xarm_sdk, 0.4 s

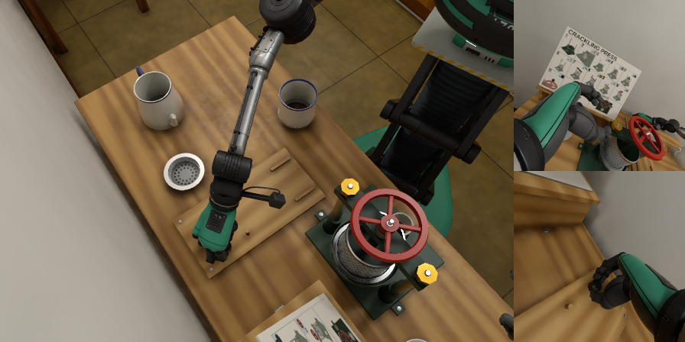R 666 -242 53, 0 -1 -100, 98 19 0, 21, tips 15 27 124, 24 63 125, 7 63 125, -10 40 59, -21 39 53. L 529 209 322, 15 -89 -42, -99 -17 0, 53, tips 14 -13 125, 23 -80 126, 6 -81 126, -10 -40 66, -21 -39 60. Base. Camera 791 -35 917, -33 -27 -91, -58 81 -3
right.set_servo_cartesian([666.1, -241.5, 53.1, -179.8, 0.3, 101.1])
right.set_gripper_position(187)
right.move_thumb(15.1, 26.9, 124.1)
right.move_index(23.7, 62.8, 125.2)
right.move_middle(6.5, 63.4, 124.9)
right.move_ring(-9.7, 39.6, 58.5)
right.move_little(-21.2, 39.4, 53.2)
left.set_servo_cartesian([528.5, 209.4, 321.7, 179.9, -64.9, -80.3])
left.set_gripper_position(465)
left.move_thumb(14.4, -12.8, 124.6)
left.move_index(23.5, -80.2, 125.9)
left.move_middle(6.4, -80.6, 125.7)
left.move_ring(-9.8, -40.4, 66.2)
left.move_little(-21.0, -38.7, 59.7)
base.move(0.0, 0.0, 0.0)

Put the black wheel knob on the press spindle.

right.set_servo_cartesian([637.9, -196.5, 146.7, -179.7, 0.3, 101.2])
right.set_gripper_position(49)
right.move_thumb(17.0, 44.0, 119.1)
right.move_index(22.7, 54.8, 123.2)
right.move_middle(6.3, 55.4, 122.0)
right.move_ring(-9.7, 40.5, 57.0)
right.move_little(-21.2, 40.4, 51.2)
left.set_servo_cartesian([528.3, 209.4, 321.8, 179.9, -64.9, -80.3])
